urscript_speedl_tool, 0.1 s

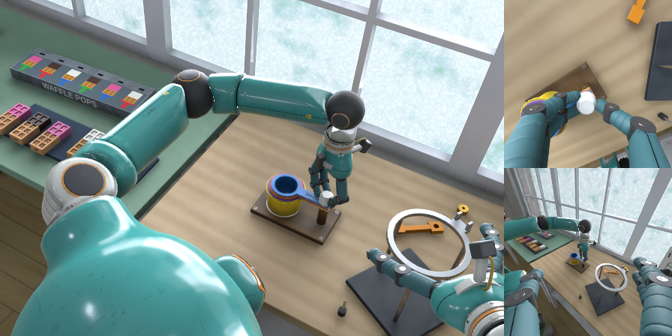R 262 579 437, -10 37 92, 98 -11 15, 126, tips 0 -75 146, 12 74 147, -12 74 147. L 204 888 800, 1 100 0, 43 0 -90, 20, tips 0 19 145, 12 -18 146, -12 -18 146. Base. Camera 988, 4 71 70, 100 -5 0

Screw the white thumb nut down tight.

speedl(in_tool([0.000, 0.000, 0.000, 0.00, 0.00, 0.00]), a=5) # right
rq_move(0) # right
set_thumb([0.000, 0.000, 0.000]) # right
set_index([0.000, 0.000, 0.000]) # right
set_middle([0.000, 0.000, 0.000]) # right
speedl(in_tool([-0.005, -0.004, 0.000, -0.02, -0.01, 2.20]), a=5) # left
rq_move(245) # left
set_thumb([0.000, 0.000, 0.000]) # left
set_index([0.000, 0.000, 0.000]) # left
set_middle([0.000, 0.000, 0.000]) # left
set_base([0.000, 0.000, 0.00])
